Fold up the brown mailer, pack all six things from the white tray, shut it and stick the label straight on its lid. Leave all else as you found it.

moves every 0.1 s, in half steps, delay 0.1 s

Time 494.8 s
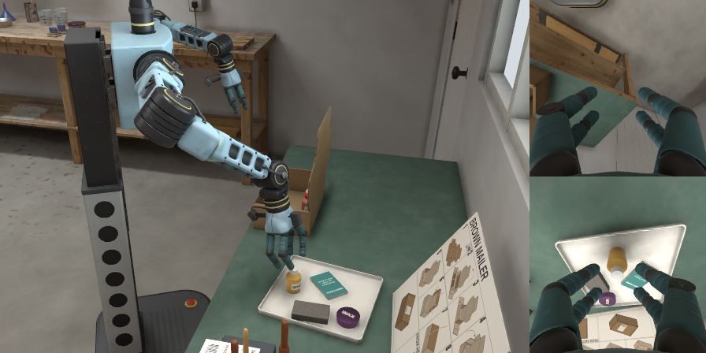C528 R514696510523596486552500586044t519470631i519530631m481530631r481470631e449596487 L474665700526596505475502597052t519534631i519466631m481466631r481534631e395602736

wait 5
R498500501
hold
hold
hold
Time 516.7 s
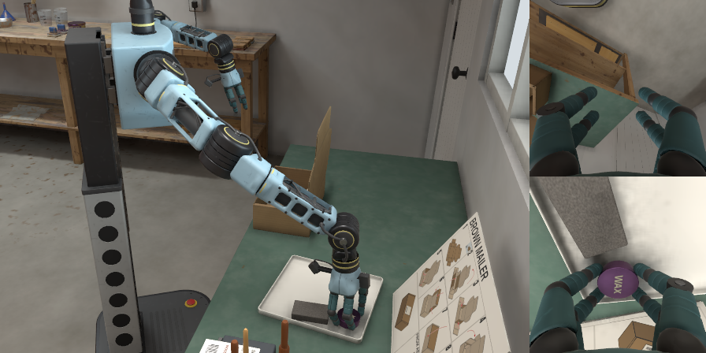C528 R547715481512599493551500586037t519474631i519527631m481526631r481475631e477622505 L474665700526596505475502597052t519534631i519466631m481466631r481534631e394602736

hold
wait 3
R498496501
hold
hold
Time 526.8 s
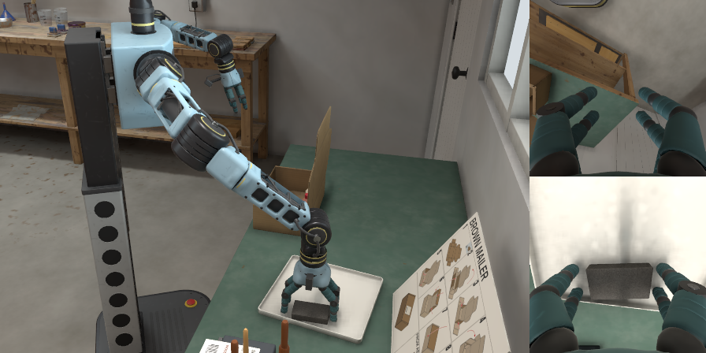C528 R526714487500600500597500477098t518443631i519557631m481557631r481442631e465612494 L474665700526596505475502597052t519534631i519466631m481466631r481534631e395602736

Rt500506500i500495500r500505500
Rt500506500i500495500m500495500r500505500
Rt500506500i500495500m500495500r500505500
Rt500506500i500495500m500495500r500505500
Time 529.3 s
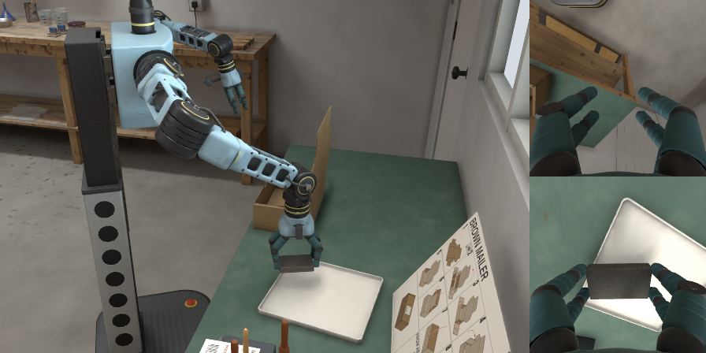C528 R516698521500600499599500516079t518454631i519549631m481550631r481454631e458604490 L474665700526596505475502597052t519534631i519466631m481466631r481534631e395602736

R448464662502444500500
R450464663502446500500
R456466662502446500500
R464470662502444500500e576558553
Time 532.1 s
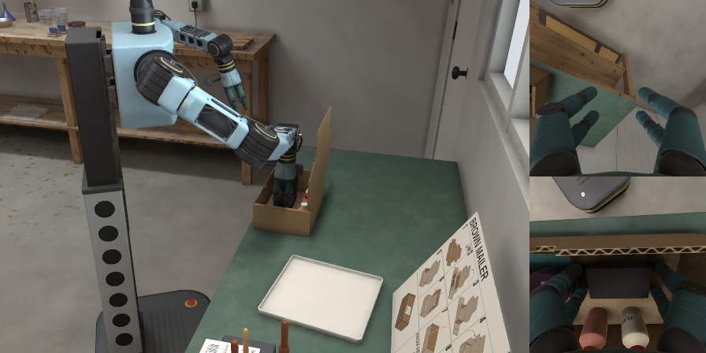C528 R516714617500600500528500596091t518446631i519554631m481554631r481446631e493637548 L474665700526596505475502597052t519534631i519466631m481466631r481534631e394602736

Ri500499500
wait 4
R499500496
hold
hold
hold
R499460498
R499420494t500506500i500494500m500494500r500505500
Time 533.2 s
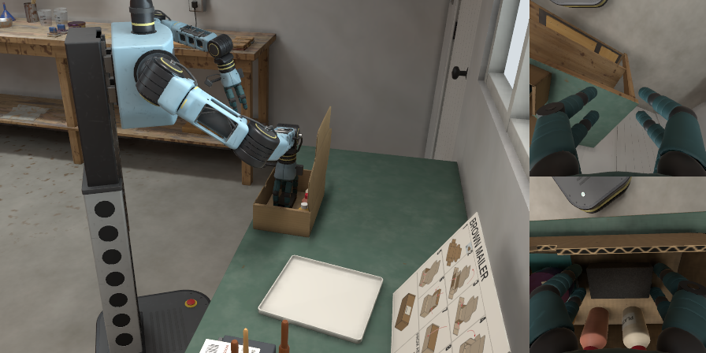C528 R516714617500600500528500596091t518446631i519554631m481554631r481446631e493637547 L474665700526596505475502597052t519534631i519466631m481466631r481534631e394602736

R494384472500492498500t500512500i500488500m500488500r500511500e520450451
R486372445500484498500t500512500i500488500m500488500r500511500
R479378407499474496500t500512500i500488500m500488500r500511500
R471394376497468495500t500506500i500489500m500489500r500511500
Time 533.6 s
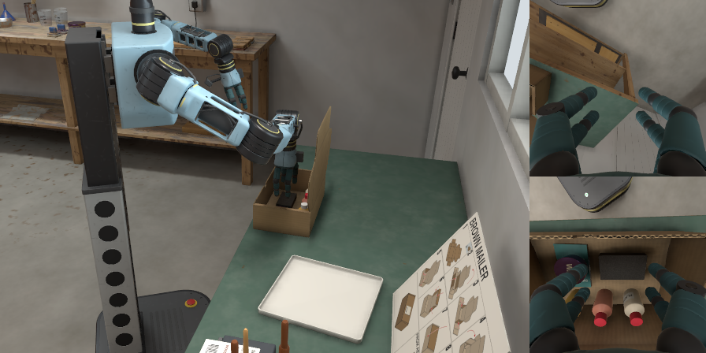C528 R515697612502600501523499597070t518457631i519544631m481544631r481456631e495629536 L474665701526596505475502597052t519534631i519466631m481466631r481534631e394602736

R464414356496472493500t500505500i500495500m500495500r500509500
R456432344496484493500t500504500i500495500m500495500r500504500
R449452338496508493500t500502500i500498500m500498500
R444468337496530493500t500505500i500491499m500491499r500507499
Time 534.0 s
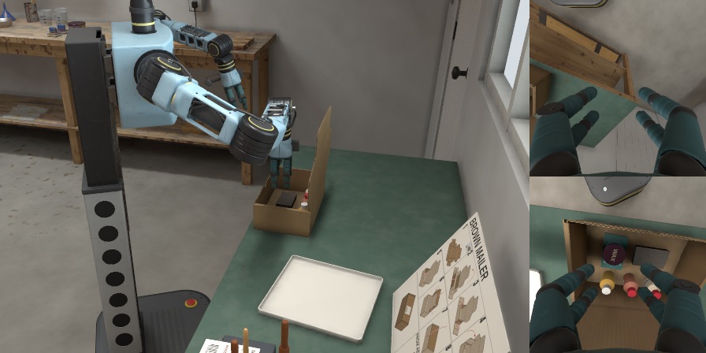C528 R510684591507600500511499599056t518464631i519536631m481536631r481464631e487620513 L474665700526596505475502597052t519534631i519466631m481466631r481534631e394602736

R438480334496548493500t500503500i500496500m500496500r500505500
R440486334496552493500t500507499i500490498m500490498r500511498
R453484331494538499500t500499500i500503500m500503500r500498500
R470482329495518503500
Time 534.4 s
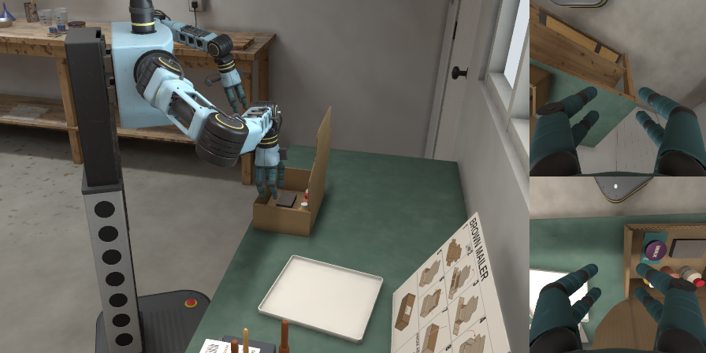C528 R501680565511599497533499594044t518469631i519529630m481529630r481471631e467608494 L474665700526596505475502597052t519534631i519466631m481466631r481534631e394602736

R489480327497494497500
R504478324496478489500e342404463
R510476324496468483500
R514476335496468483500
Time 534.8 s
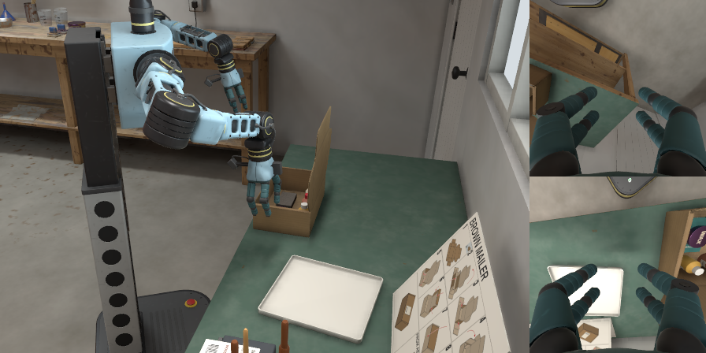C528 R500677538513599496531500595052t518466631i519534631m481534631r481466631e443592486 L474665700526596505475502597052t519534631i519466631m481466631r481534631e395602736

R510480379497476487500
R504488429496486493500
hold
hold
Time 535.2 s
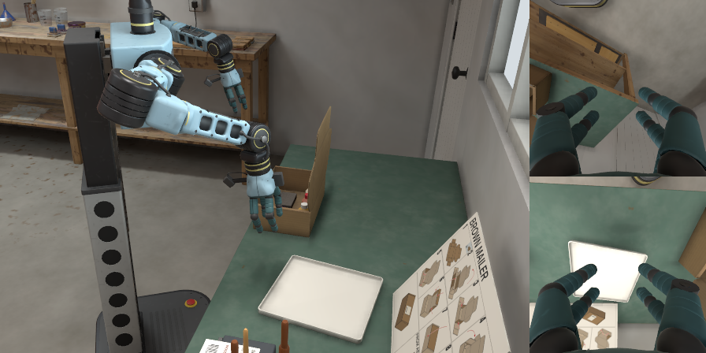C528 R502675520520598497518499598052t518466631i519534631m481534631r481466631e432586487 L474665700526596505475502597052t519534631i519466631m481466631r481534631e395603736

hold
hold
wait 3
R497500503
hold
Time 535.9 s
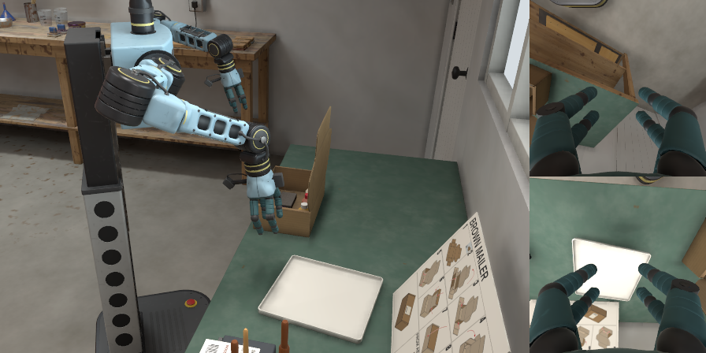C528 R502675519520598496518500598052t518466631i519534631m481534631r481466631e432586487 L474665700526596505475502597052t519534631i519466631m481466631r481534631e395603736

hold
hold
hold
B500501497
B502505487
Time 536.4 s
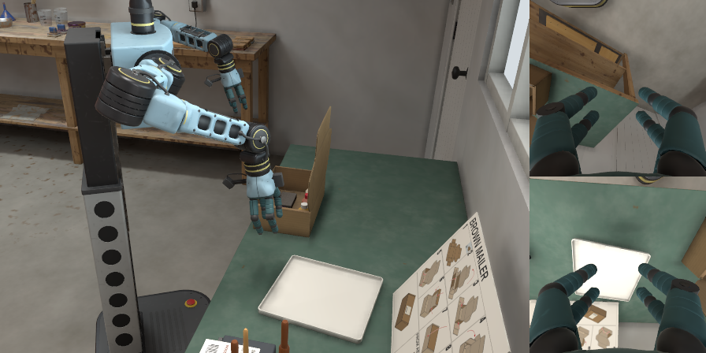C528 R502675519520598496518500598052t518466631i519534631m481534631r481466631e431586487 L474665700526596505475502597052t519534631i519466631m481466631r481534631e395603736

B504511473
R500498502 B507516459
B509521447
B510524437
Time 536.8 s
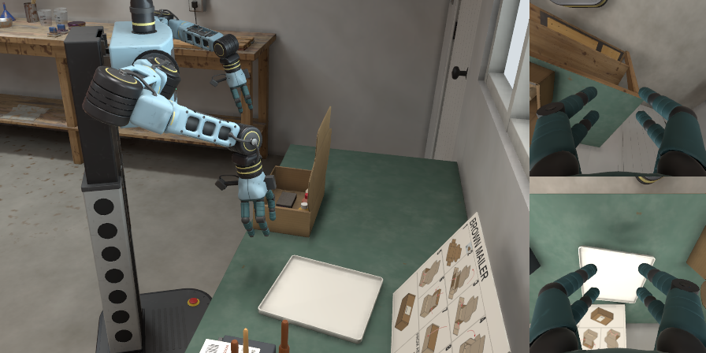C528 R494675516520598494527500596052t518466631i519534631m481534631r481466631e419586491 L483664698527596503484502599052t519534631i519466631m481466631r481534631e410602743

B511527430
B512528426
B513529425
B512528427
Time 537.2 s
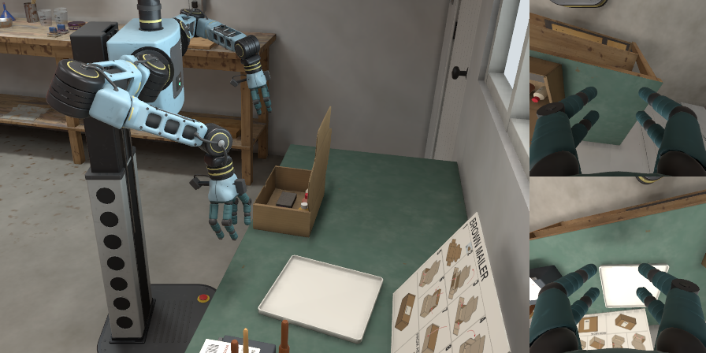C528 R475675511518598490546500589052t518466631i519534631m481534631r481466631e396586503 L503665692527596497505502600052t519534631i519466631m481466631r481534631e442603751

B511526433
B510522441
B508518451
B506514464
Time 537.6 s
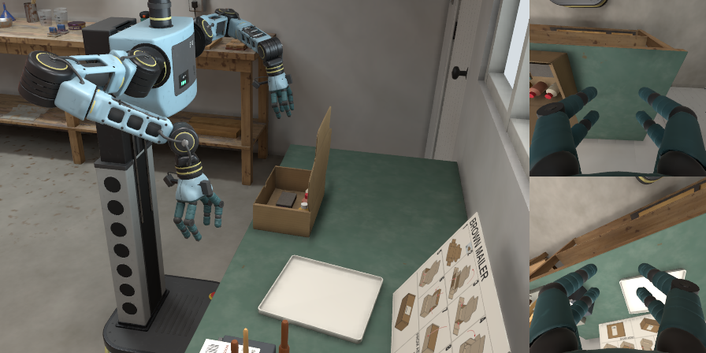C528 R458675511516598487562500578052t518466631i519534631m481534631r481466631e380586516 L520665683525596492524502597052t519534631i519466631m481466631r481534631e469603752

B503509478
hold
hold
hold
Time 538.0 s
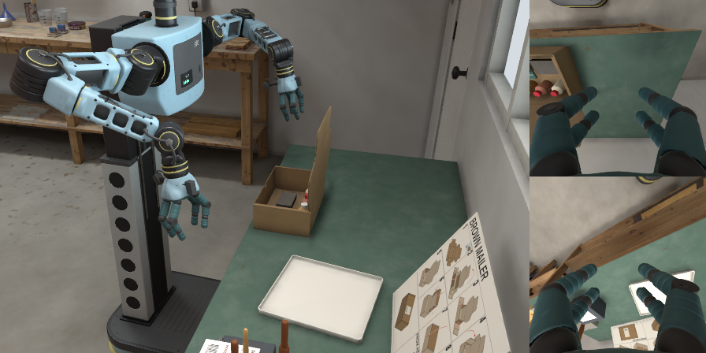C528 R453675511515598486567500575052t518466631i519534631m481534631r481466631e376586520 L524665680525596490529502596052t519534631i519466631m481466631r481534631e475602752

hold
hold
hold
hold
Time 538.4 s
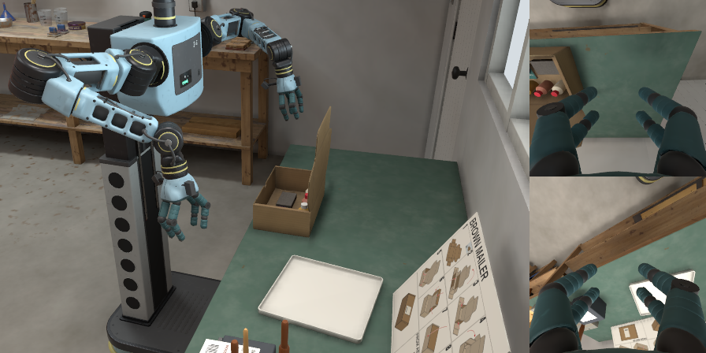C528 R453675511515598486566500575052t518466631i519534631m481534631r481466631e376586520 L524665680525596491529502596052t519534631i519466631m481466631r481534631e474603752

hold
R526488520502474490500 L507488487486484525500t500502500i500498500m500498500r500503500
R554476539505448479500 L517478473474468551500t500503500i500497500m500497500
R577468557507426471500 L523470462461456571500
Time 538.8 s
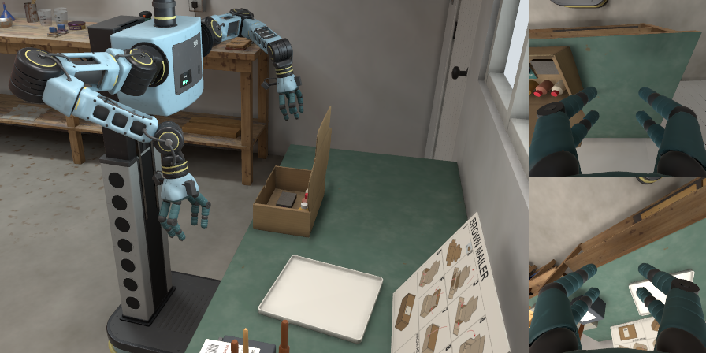C528 R455674512518598488562498579052t518466631i519534631m481534631r481466631e377586520 L524664679520597488525506597054t519535631i519465631m481465631r481535631e476606751

R588464564506418466500 L527468457457452580500
R592462565506414466500 L527466455454450582500
R592462565506414464500 L525466454454450584500
R592462565508414465500 L523466456454450584500
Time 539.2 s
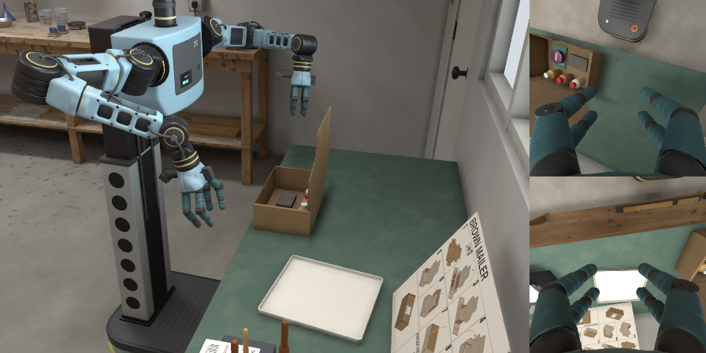C528 R469669522536593503522489597052t518466631i519534631m481534631r481466631e379588518 L528659672484593467490532594058t519537631i519463631m481463631r481536631e485618744

R592462563509414463500 L523468456456450584500
R592462565509412463500 L523470456456448584500
R594460565509412463500 L524472458456448584500
R594460565509412463500 L522472458456448584500
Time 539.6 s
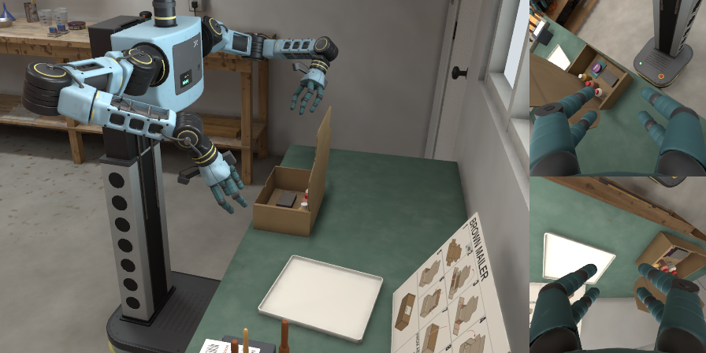C528 R484663532546585527473485595052t518466631i519534631m481534631r481466631e387594513 L531653664459568438449539577058t519537631i519463631m481463631r481537631e489626737

R596460564508414465500 L522474458456448582500
R596462564508414465500 L522476460456448582500
R597464560508418465500 L526478461456448582500
R604470547507430469500 L536478459459452577500
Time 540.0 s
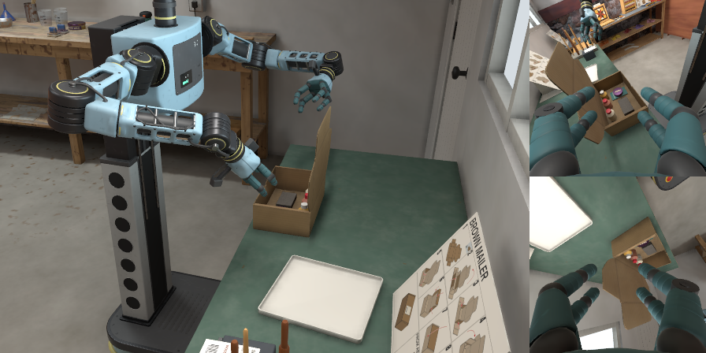C528 R499657543541575552430490571052t518466631i519534631m481534631r481466631e404602508 L535648657458530415416524550058t519537631i519463631m481463631r481537631e487633734

R613474528506446475500e634538498 L555480457465458564500
R620484505504466484500 L586486456475472544500
R618490488 L607492457
R588496486 L588496467
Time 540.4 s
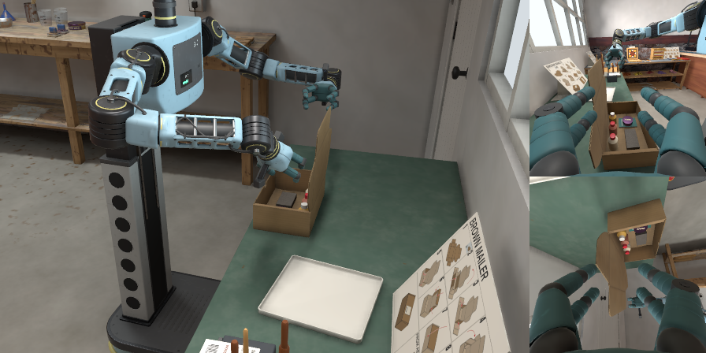C528 R517653547533568566412497547052t518466631i519534631m481534631r481466631e425608508 L545644650471501404404500529058t519537631i519463631m481463631r481537631e491639726

L552498479
hold
L500498498
hold
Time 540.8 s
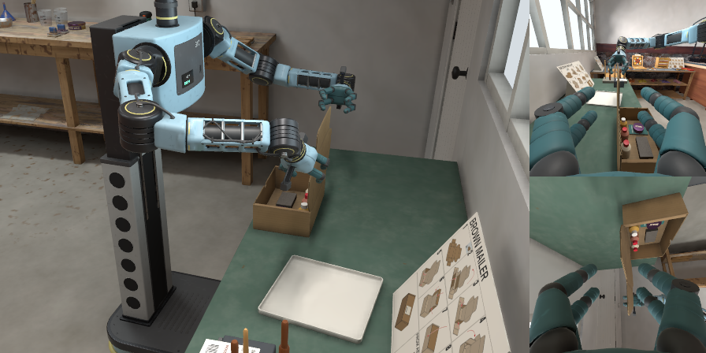C528 R526653545532568566411498545052t518466631i519534631m481534631r481466631e431609509 L554644646472499404404498528058t519537631i519463631m481463631r481537631e495638720

L498500500502498500500
hold
R500500500
hold
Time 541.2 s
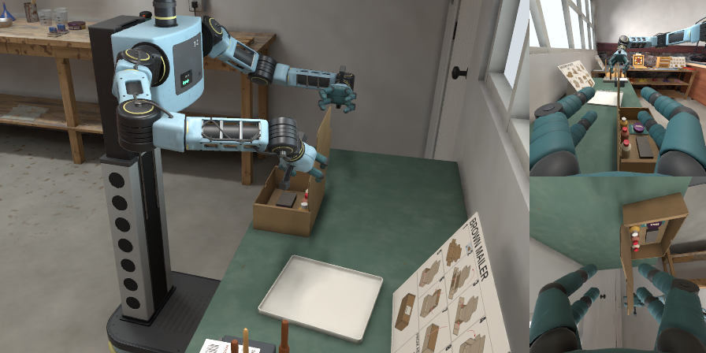C528 R526653545533568566411498546052t518466631i519534631m481534631r481466631e431609509 L555644646473500404404498527058t519537631i519463631m481463631r481537631e495638720

hold
hold
R498498500
L498498501
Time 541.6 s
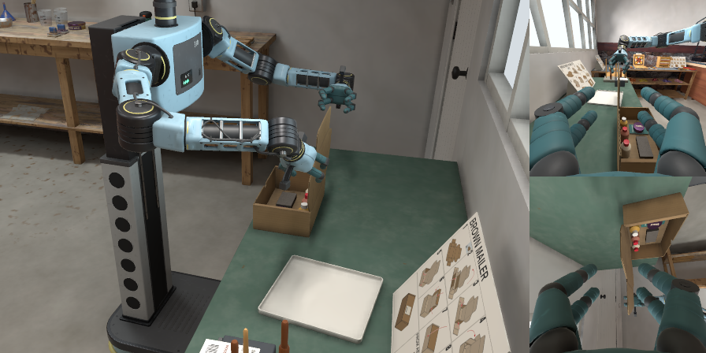C528 R526653545533568566411498546052t518466631i519534631m481534631r481466631e431609509 L554644646473500404404498527058t519537631i519463631m481463631r481537631e495638720

hold
hold
L496498501
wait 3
L492498480t500488500i500512500m500512500r500488500
L485498459
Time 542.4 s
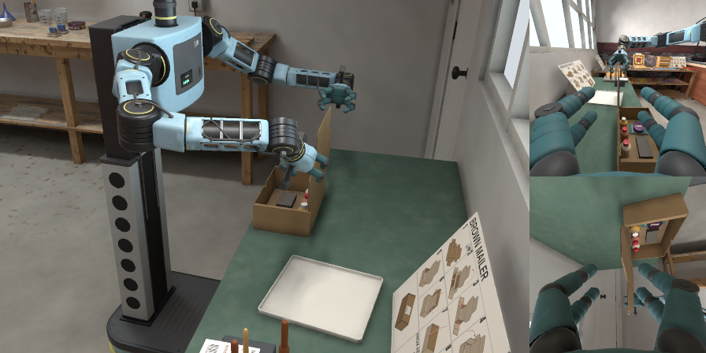C528 R526653545533568566411498546052t518466631i519534631m481534631r481466631e431609509 L554644646473500404404498527055t519535631i519464631m481464631r481535631e495638720

L481500442t500488500i500512500m500512500r500488500
L478500435t500496499i500506499m500506499r500494499
L479498433t500486496i500521494m500521494r500479494
L479498433t500495499i500508498m500507498r500492498
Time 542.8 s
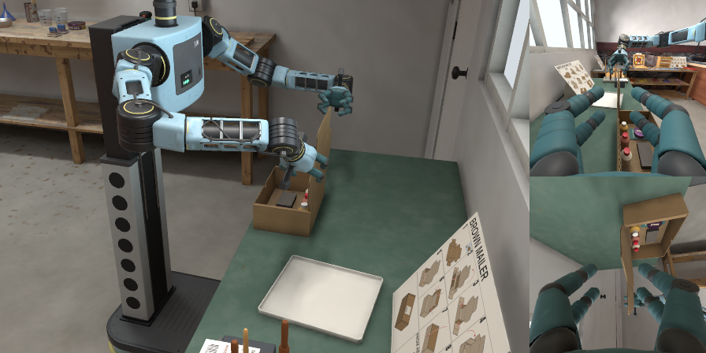C528 R526653545533568566411498546052t518466631i519534631m481534631r481466631e431609509 L551644636473500404404498527029t519523630i519478630m481478630r481522630e495641718

L479498433t500485495i500523491m500522492r500477491
L480498436t500505502i500493503m500493503r500507503
L484498453r500509503
Li500486505m500487505r500515505
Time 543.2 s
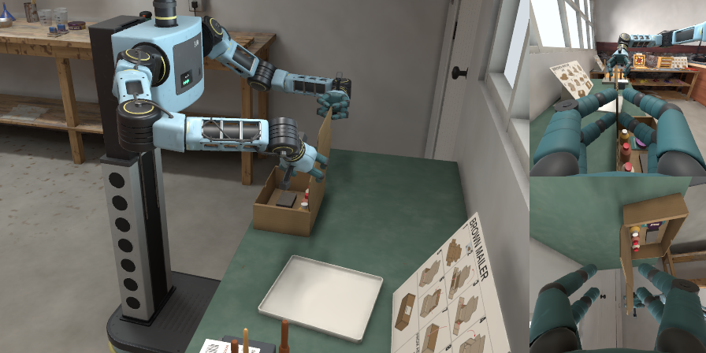C528 R526653545533568566411498546052t518466631i519534631m481534631r481466631e431609509 L549644626473500404404498527017t519519630i519485629m481485629r481515629e495643714

Lm500493502r500508502
R498498501 Lt500496501i500504501m500504501r500497501
Lt500496500i500505500m500505500r500496500
Lt500495500r500495500
